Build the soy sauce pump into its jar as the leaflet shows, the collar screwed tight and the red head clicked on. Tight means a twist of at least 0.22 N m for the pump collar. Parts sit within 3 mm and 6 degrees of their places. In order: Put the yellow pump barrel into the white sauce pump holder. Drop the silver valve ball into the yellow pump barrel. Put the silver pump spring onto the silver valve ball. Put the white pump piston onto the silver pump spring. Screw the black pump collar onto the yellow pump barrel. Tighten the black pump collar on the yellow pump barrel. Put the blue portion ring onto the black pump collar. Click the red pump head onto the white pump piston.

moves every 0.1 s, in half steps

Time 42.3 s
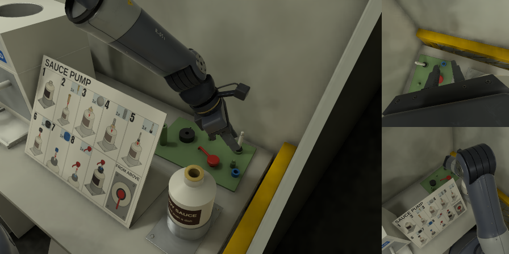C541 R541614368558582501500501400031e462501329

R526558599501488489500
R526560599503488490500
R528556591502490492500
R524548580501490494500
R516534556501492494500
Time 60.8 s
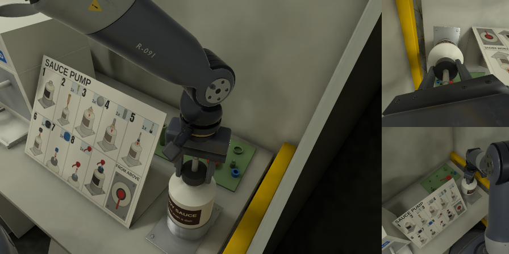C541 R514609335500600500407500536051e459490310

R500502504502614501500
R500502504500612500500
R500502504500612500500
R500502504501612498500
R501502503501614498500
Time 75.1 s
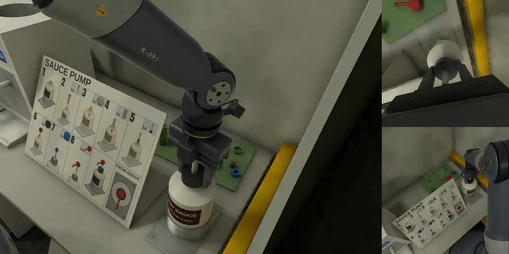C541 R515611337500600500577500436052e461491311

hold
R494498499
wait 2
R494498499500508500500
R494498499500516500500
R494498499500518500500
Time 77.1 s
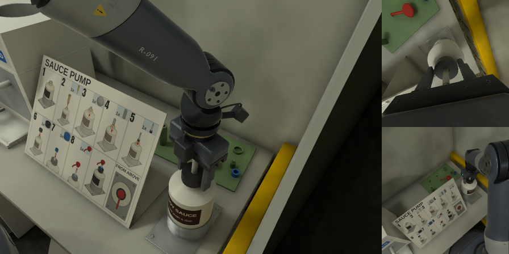C541 R514611337500600500566500425061e460491311

R502458501500500500479
R515460514503496499500
R534478531505490496500
R560506553509480491500
R582532569514472487500
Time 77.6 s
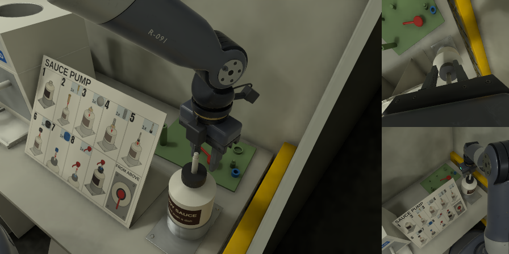C541 R522604343503600504572501430040e461491312

R585558571520468483500
R583574567524464483500
R575586561529462483500
R567596554531462482500
R554594543533464483500
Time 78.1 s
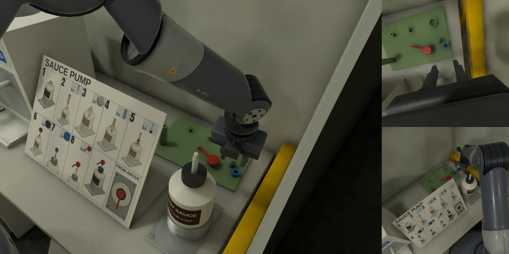C541 R542625361512595529591502458040e478511318

R544588536532468485500
R530564524525478490500
R516540513516486495500
R506518505509494496500
hold
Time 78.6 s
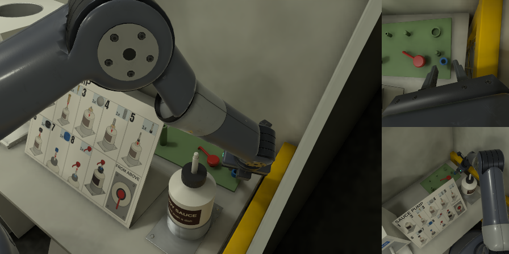C541 R550640367512587548597501475040e488528318

hold
hold
hold
R495510504500500500493
R494522512
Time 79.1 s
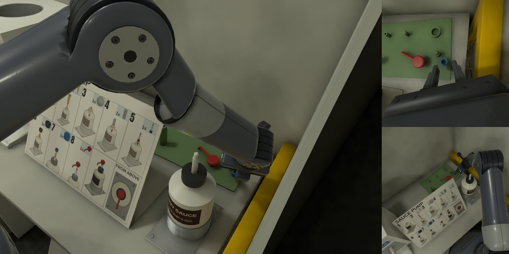C541 R549642368512587548597501475033e488528318

R494534520
R498538521
R500532518
R501522512
R502510505
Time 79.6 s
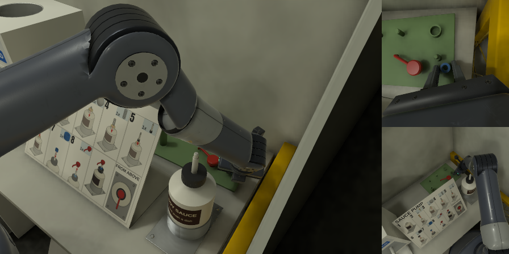C541 R549650372512587548597501475033e489536321

R499502502
hold
R498498499500500500488
hold
hold
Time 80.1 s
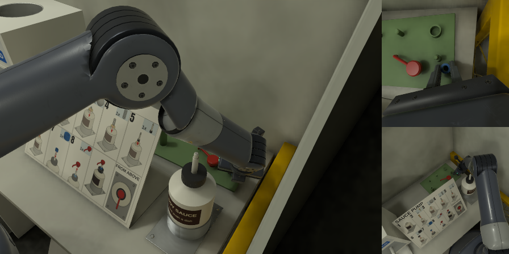C541 R549650372512587548597501475023e489536322

hold
hold
R498498499500500500496
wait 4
R498496499
hold
hold
hold
R498484499
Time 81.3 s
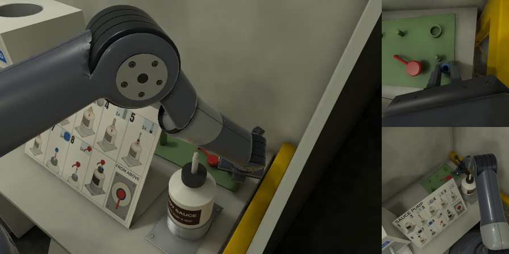C541 R549650372512587548597501475023e489536322

R498466499
R496446495
R494430490500504500500
R488408480500512500500
R478394468500518500500
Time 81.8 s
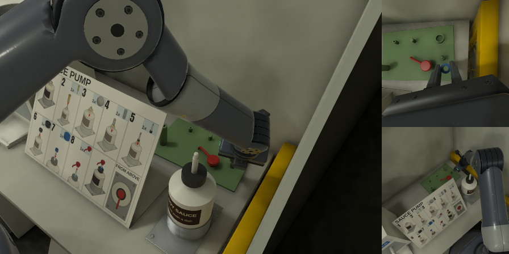C541 R547632370515587547595501469023e485523319

R470388458500522500500
R466390453500524500500
R461396449499524502500
R457400444499522502500
R451408437500518500500
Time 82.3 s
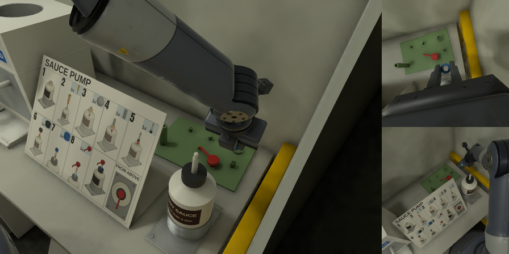C541 R536601354525587543586501448023e463492307

R445414431500514500500
R438428423499510502500
R431442420499508502500
R429462423
R434480432
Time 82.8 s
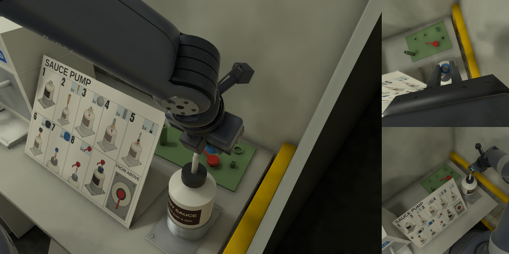C541 R521588336528587541582501443023e446479297

R451494450
R470500471
R485502486
hold
hold
hold
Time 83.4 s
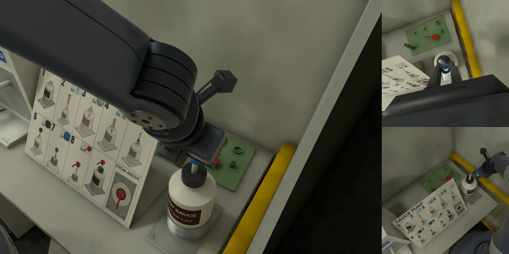C541 R515587330527587541583501444023e440476294

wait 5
R500502500
hold
hold
hold
R500500513
R501500525
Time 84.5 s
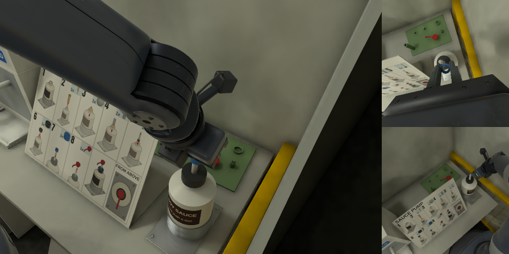C541 R515588331527587541583501444023e440477294

R500504531
R501508530
R500516518
R500522504
R498524499
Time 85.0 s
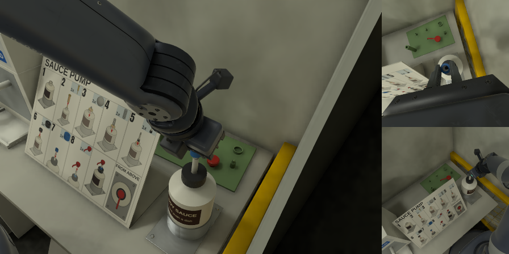C541 R515591337527587541583501444023e443478297

R501526498
R500536500
R498546499
R498542499
R499530497498500499500
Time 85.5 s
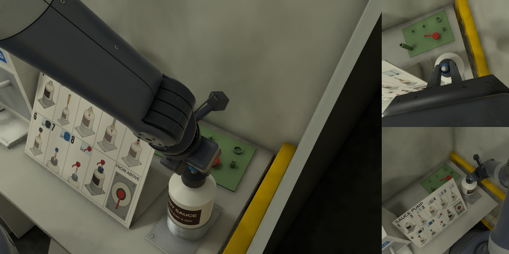C541 R515601337527587541583501444023e450482299

R499514497
hold
hold
R500500500500500500513
hold
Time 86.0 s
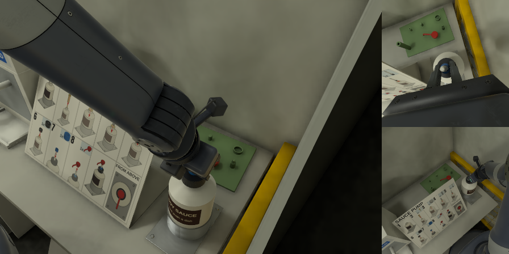C541 R515603337527587540582500443025e452483299

hold
hold
hold
hold
R497484496
R496470498500498500520
